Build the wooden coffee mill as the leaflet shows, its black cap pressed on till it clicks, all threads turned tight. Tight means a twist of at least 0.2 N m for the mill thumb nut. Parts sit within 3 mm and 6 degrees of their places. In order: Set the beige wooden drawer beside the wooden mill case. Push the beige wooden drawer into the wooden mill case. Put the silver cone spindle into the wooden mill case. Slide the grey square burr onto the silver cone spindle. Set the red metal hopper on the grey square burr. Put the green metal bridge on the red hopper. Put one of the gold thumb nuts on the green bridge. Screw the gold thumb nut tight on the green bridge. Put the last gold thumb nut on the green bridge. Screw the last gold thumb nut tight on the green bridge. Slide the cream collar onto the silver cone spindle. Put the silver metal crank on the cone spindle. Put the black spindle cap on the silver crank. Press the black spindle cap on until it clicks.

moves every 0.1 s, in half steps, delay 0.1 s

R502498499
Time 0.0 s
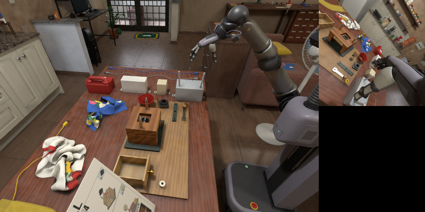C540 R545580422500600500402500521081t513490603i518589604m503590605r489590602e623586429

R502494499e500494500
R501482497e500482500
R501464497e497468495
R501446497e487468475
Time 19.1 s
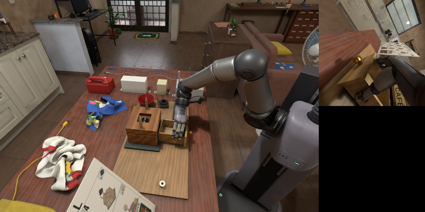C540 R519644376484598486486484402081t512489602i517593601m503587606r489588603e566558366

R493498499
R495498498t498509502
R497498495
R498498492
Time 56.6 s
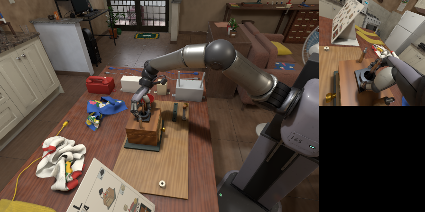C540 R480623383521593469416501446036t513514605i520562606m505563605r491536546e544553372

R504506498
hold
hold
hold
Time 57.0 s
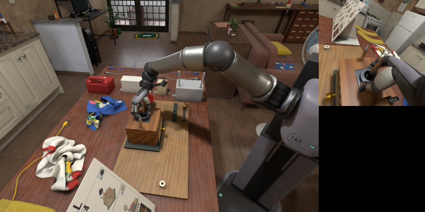C540 R480625382521593469416501446036t512514605i520562606m505563605r491536546e543554372

R504498498t501509499i499496500m500495499
Rt501500500i500500501m500499500
Rt500499500i500501500m500501500
Rt500497500i500503500m500503500
Rt500497500i500504499m500504500
Rt500493500i500508500m500508500r500499502
Rt500491500i500511500m500510500r500498505
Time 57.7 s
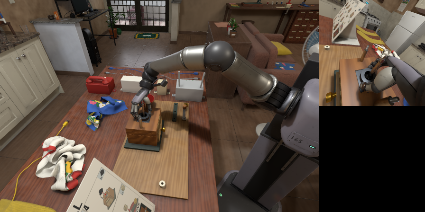C540 R480625382521593469416501446042t512511605i520566606m505566605r491536546e543553372

Ri500508500r500498506
Rm501504500r500499505
Rt500499500r500500504
R502484499
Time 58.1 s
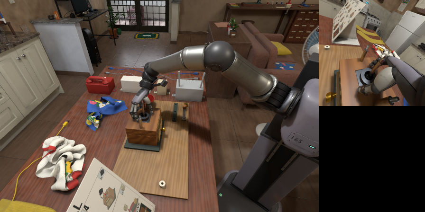C540 R480625382521593469416501446060t512503605i520576606m505576605r491534552e543554372

R502460499r500500502
R501430502
R504406507501502502500e521472493
R501406529506506503500
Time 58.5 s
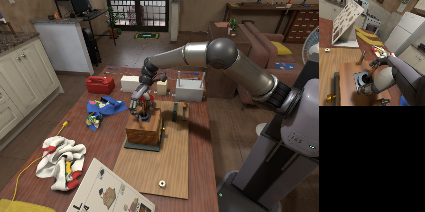C540 R480619382521593469416501446061t512503605i520576606m506576606r491534555e545551371

R501428558512508505500
R500456590516512510500
R497480615520516512500
R497494628523518513500
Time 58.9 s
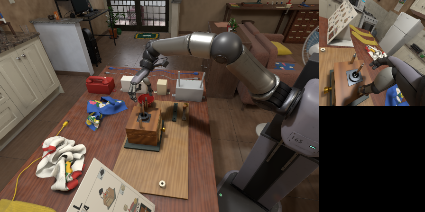C540 R479606394515595474413501451061t512503605i520576606m506576606r491534555e548548373

R498500630524518512500e489516544
R499516620523518510500
R498542605521514509500
R499572589518512509500
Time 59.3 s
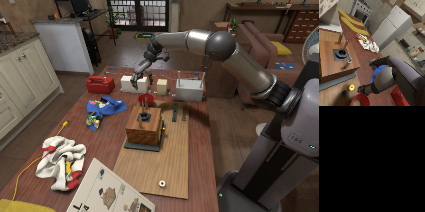C540 R478607416507599486408501461061t512503605i520576606m506576606r491534555e546549381

R499596575515510508500
R500608565514510506500e476546535
R499610559513510504500
R501600549511508503500
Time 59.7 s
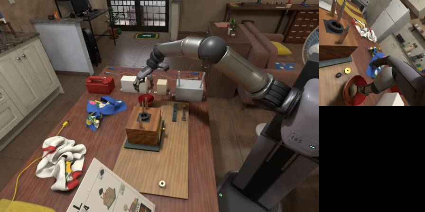C540 R478624430502600495406500466061t512503605i520576606m506576606r491534555e543555388

R500582534508506503500
R500556518
R501528506
R503510501501500502500
